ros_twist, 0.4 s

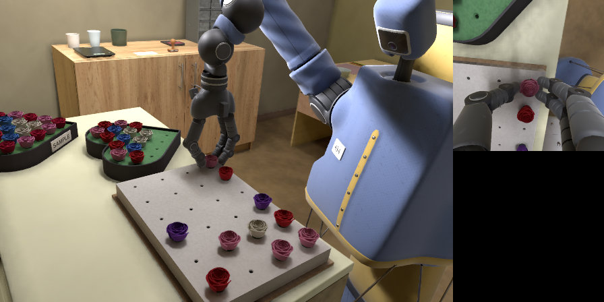R 538 -27 848, -1 -1 -100, -93 -36 2, 29, tips 0 -27 177, 15 26 178, -15 25 179. Base. Camera 750 730 1256, -28 -85 -44, -96 28 8

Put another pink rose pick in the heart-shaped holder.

twist: {linear: {x: 0.001, y: 0.001, z: 0.020}, angular: {x: 0.00, y: 0.00, z: 0.00}}
gripper: {position: 0.013}
thumb: {thumb_x: 0.000, thumb_y: 0.013, thumb_z: -0.004}
index: {index_x: 0.000, index_y: -0.009, index_z: -0.005}
middle: {middle_x: 0.000, middle_y: -0.009, middle_z: -0.004}
cmd_vel: {linear: {x: 0.000, y: 0.000}, angular: {z: 0.000}}
